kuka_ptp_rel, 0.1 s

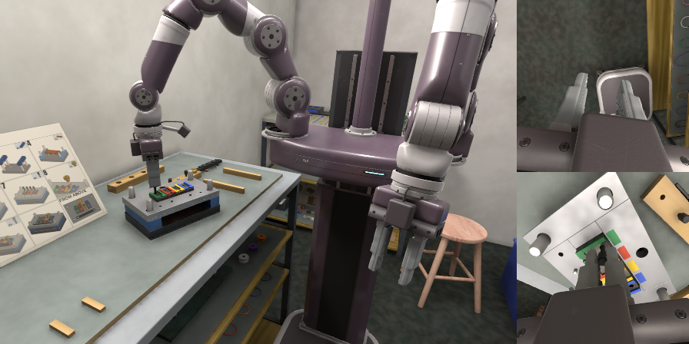R joints 48 25 21 106 0 29 -6, 302 -458 128, -1 1 -100, -66 -75 0, 11. L joints -7 18 21 117 11 12 -21, 423 134 149, 21 -6 -98, -32 -95 -1, 36. Torso joints 784. Base. Camera 880 113 462, -84 -39 -36, -43 90 3

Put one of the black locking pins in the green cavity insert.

R: PTP_REL {A1 0.03, A2 0.64, A3 0.39, A4 -0.17, A5 -0.01, A6 -0.87, A7 -0.02}
R: GRIP(6.8)
